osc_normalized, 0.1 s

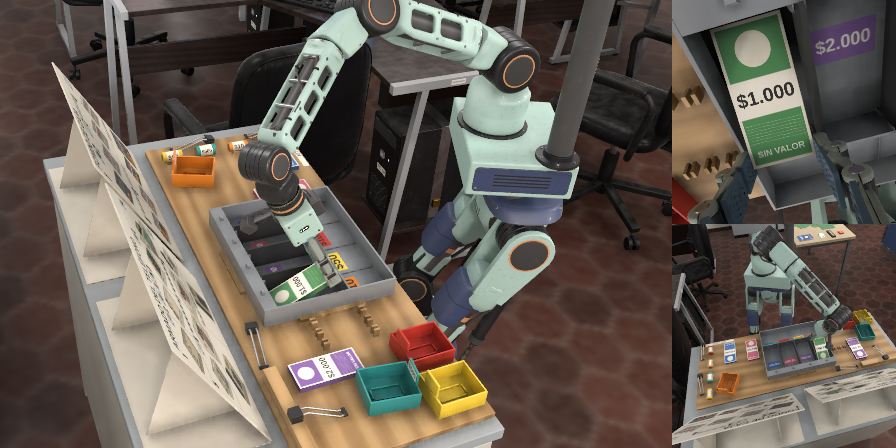R 385 355 90, -40 -17 -90, 40 -92 0, 57. Base. Camera 453 1570 1103, -6 -80 -60, -100 2 7

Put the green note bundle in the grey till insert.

[0.000, 0.000, 0.000, 0.000, 0.000, 0.000, 0.02, 0.000, 0.000, 0.000]
